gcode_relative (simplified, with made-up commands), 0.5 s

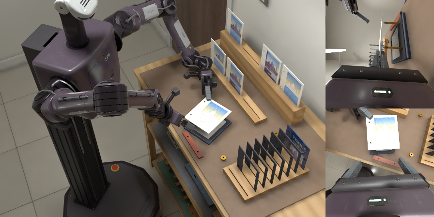R 384 102 153, 25 51 -83, 94 -31 9, 110. L 426 309 89, 45 -89 -3, 1 4 -100, 2. Base. Camera 874 -925 1498, -32 59 -74, 90 42 -6

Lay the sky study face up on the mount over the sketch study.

T2 G91 G1 X0.3 Y0.0 Z-18.8 A2.3 B4.2 C0.3 S0.3
